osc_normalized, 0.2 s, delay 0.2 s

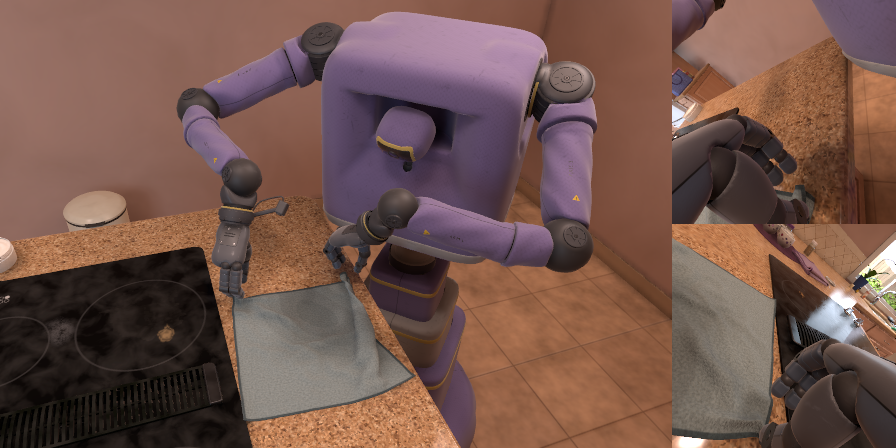R 514 -201 51, 1 0 -100, 97 24 1, 25, tips 17 20 105, 26 61 106, 7 61 106. L 360 -43 49, 0 1 -100, 7 100 1, 25, tips 17 -19 105, 26 -60 107, 7 -60 107. Camera 1125 265 732, -74 -33 -58, -43 90 3

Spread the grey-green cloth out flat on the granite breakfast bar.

[0.014, -0.017, 0.092, -0.002, 0.001, 0.306, 0.39, 0.000, 0.000, 0.000, 0.000, 0.000, 0.000, 0.000, 0.000, 0.000, -0.013, 0.011, 0.088, 0.004, 0.000, -0.304, 0.39, 0.000, 0.000, 0.000, 0.000, 0.000, 0.000, 0.000, 0.000, 0.000]
